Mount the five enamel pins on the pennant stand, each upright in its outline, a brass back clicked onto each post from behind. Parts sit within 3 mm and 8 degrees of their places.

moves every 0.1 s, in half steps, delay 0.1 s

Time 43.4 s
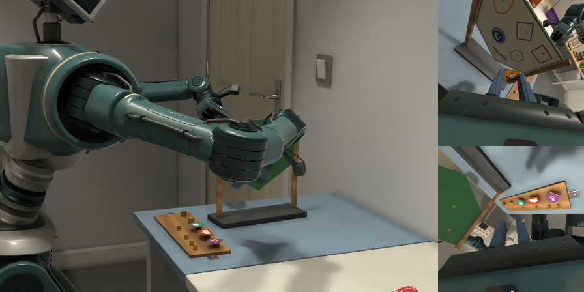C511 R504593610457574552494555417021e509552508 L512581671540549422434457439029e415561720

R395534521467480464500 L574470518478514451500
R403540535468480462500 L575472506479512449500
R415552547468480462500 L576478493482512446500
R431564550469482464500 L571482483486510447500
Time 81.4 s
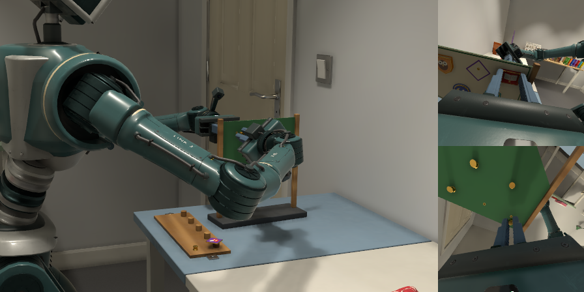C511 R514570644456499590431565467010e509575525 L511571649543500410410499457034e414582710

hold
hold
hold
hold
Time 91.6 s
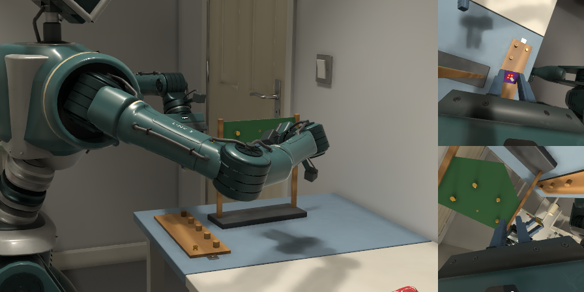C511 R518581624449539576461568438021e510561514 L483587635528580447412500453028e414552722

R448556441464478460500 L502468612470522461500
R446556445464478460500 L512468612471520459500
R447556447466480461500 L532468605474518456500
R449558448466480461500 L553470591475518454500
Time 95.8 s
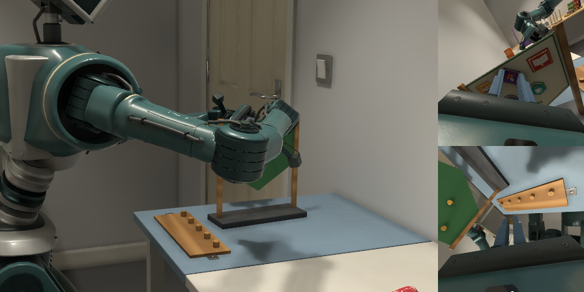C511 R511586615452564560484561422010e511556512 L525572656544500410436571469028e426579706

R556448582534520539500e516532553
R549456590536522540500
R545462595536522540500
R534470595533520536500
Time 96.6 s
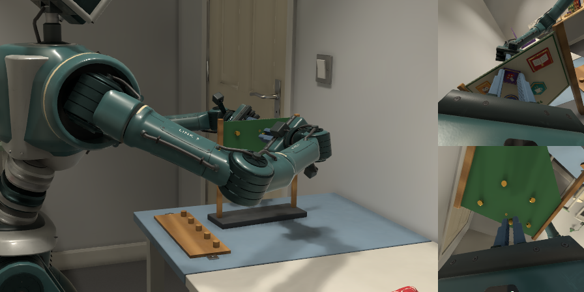C511 R529570650455502589433565465010e513573538 L525572656544500410436571469028e426579706

hold
R497500501500500500500
hold
hold
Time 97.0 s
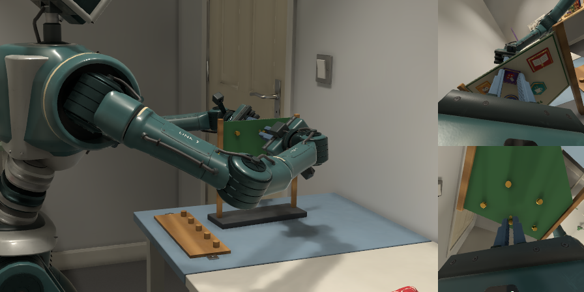C511 R529570652456499590431565467010e513574538 L525572656544500410436571469028e426579706

hold
hold
hold
hold
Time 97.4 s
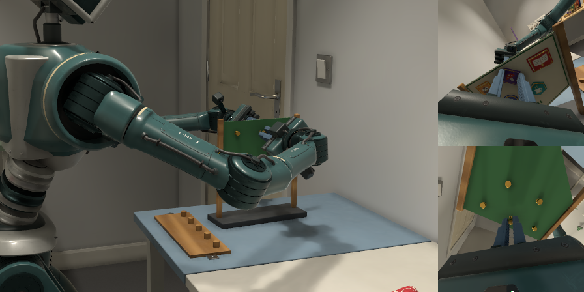C511 R529570652456500590431565466010e513574538 L525572656544500410436571469028e426579706

hold
hold
hold
hold
hold
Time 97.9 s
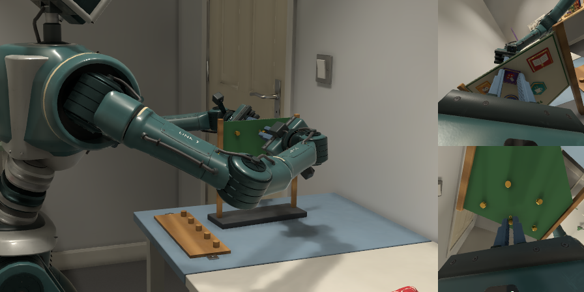C511 R529570652456500590431565466010e513574538 L525572656544500410436571469028e426579706

hold
hold
hold
hold
hold
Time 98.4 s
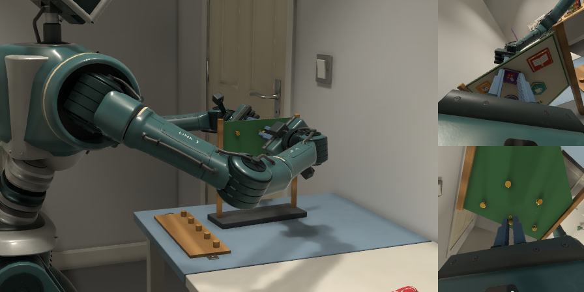C511 R529570652456500590431565466010e513574538 L525572656544500410436571469028e426579706

hold
hold
hold
hold
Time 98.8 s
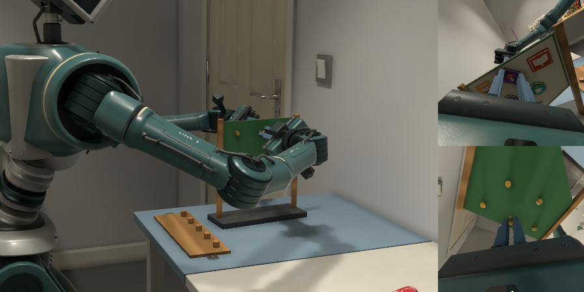C511 R529570652456500590431565466010e513574538 L525572656544500410436571469028e426579706

hold
hold
hold
R498500506
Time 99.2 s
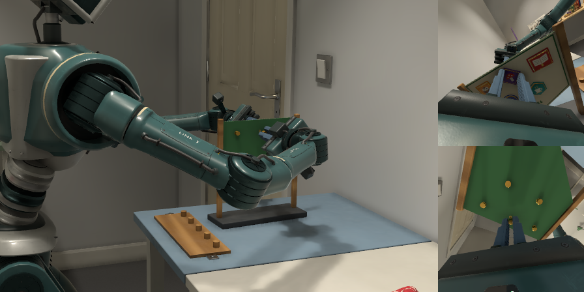C511 R529570652456500590431565466010e513574538 L525572656544500410436571469028e426579706

R495500513
R493500517
R494500515
R495500513
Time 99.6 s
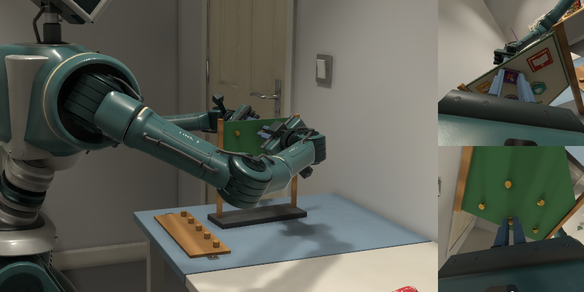C511 R528570654456500590431565466010e513574541 L525572656544500410436571469028e426579706

R496500511
R496500509 L501500498500502500500
R499500504
hold
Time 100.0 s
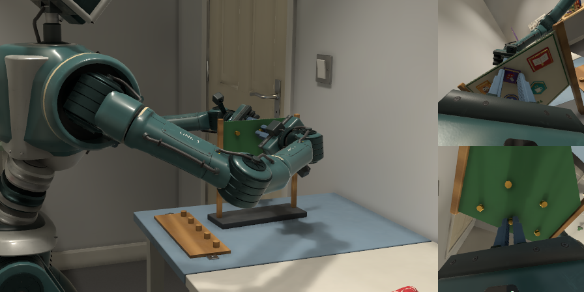C511 R527570656456500590431564466010e513574542 L525572656543500410436570469028e427578706

hold
R497500503 L500500494
R495500507 L502500490
R492500510502498501500 L501498486
R487500512 L502498479500502500500
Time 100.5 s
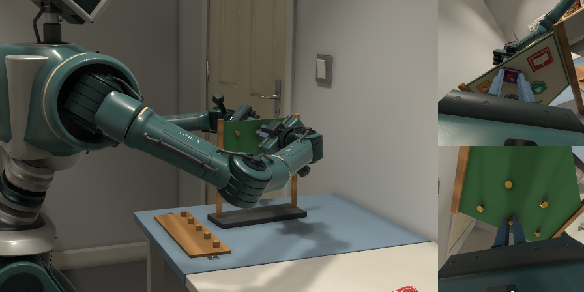C511 R527570656456499590431565467010e513574542 L525572656544500410436570469028e426579706

R486500514 L502500477500504500500
R485500516 L503498475
hold
R485500518
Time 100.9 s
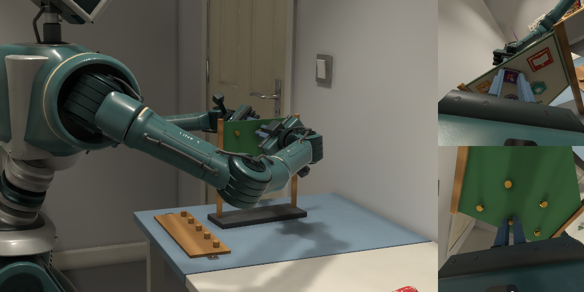C511 R527570656456499590431564467010e513575542 L525572656544500410436570469028e427579706

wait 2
R489500513 L503498482e507496498
R493500508 L502500488e505496498
R496500505500500500500 L502500494e503498497
R499500502500500500511 L501500498500500500512
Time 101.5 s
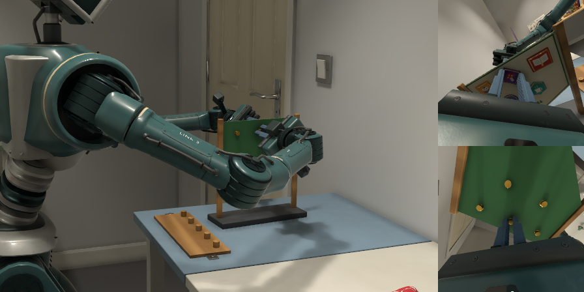C511 R527570656455499590431565467010e513575542 L525572656543500410436570470028e427578706

hold
hold
hold
hold
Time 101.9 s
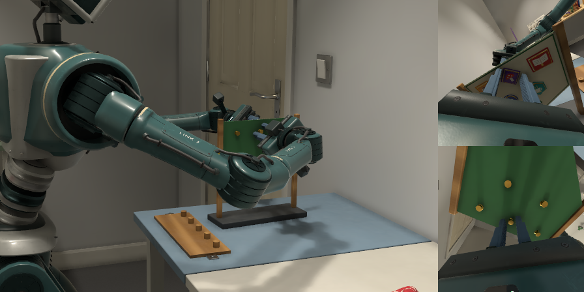C511 R526570656455499590431564467021e513575542 L525572656543500410436570469040e427578706

hold
L499498502
R503500497 L492500514
R505500493 L485504528
R507500481 L473510547
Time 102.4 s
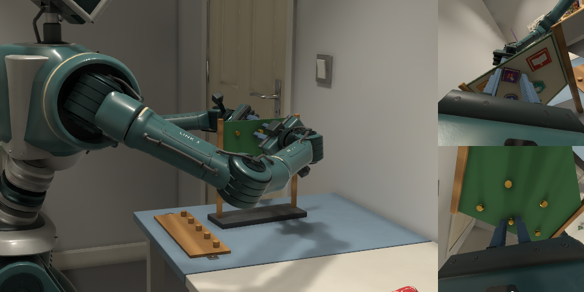C511 R527570656455499590431565467021e513574542 L524573659543500410436570469040e425578707

R513498466 L462514560500500500520
R518492447e501486460 L456518564
R522484433500500500539 L453518559
R517474427 L461512545
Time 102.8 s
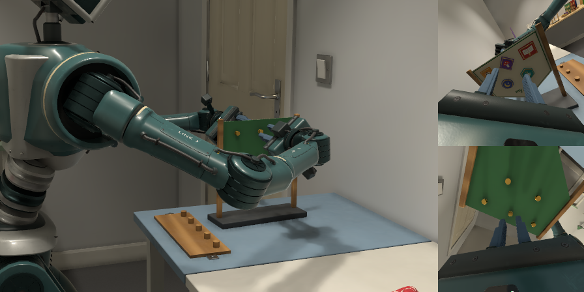C511 R531568645456499590431565467023e512572533 L515576672543500410436570469060e417578711

R511466433 L474504528e480514501
R506464451 L488500515
R502468468 L497498503
R499480485
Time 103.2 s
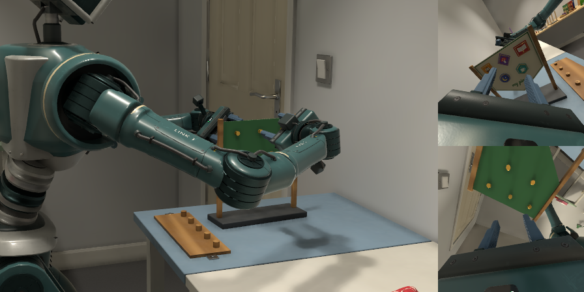C511 R532561633456499590431564467059e511569524 L511576676543500410436570469060e414580711

R500492496 L500500500
hold
hold
hold
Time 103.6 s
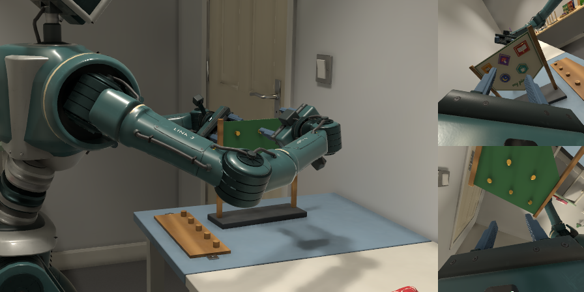C511 R532560633456499590431565467060e511568523 L511576676543500410436570469060e414580711

hold
hold
hold
hold
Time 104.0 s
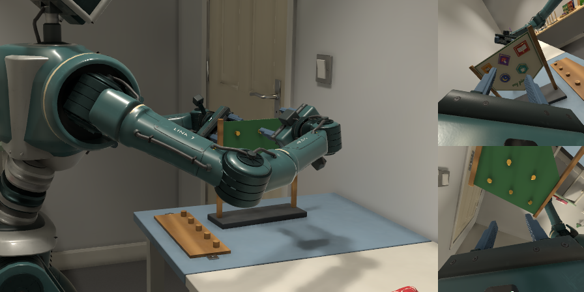C511 R532560633456499590431565467060e511568523 L511576676543500410436570469060e414580711

hold
hold
hold
hold
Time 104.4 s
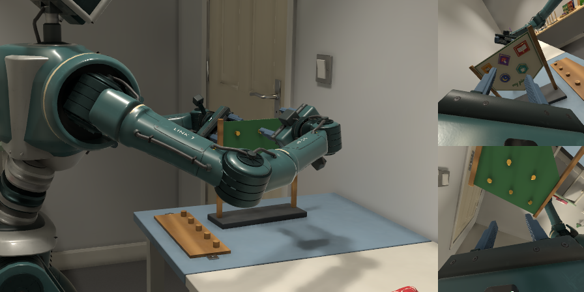C511 R532560633456499590431565467060e511568523 L511576676543500410436570469060e414580711

done
